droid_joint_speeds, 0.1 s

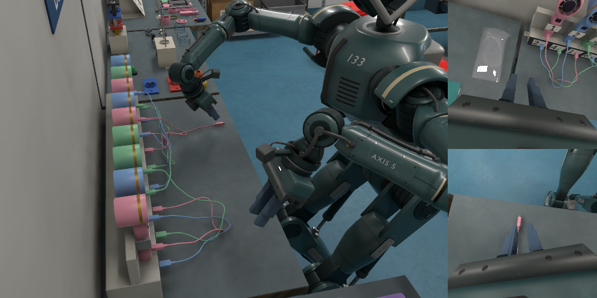R joints 93 47 -112 91 103 -100 -160, 396 -306 59, -48 -19 -85, -37 93 0, 20. L joints 74 84 -59 126 77 -80 42, 436 351 220, 52 0 -86, 0 -100 0, 23. Torso joints 315. Base. Camera 627 926 791, -17 -80 -57, -98 22 -1

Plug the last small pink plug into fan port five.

[0.00, 0.16, -0.03, 0.03, 0.15, 0.10, 0.30, 0.77, 0.00, 0.00, 0.00, 0.01, -0.01, 0.00, 0.01, 0.79, 0.003, 0.000, 0.000, 0.00]
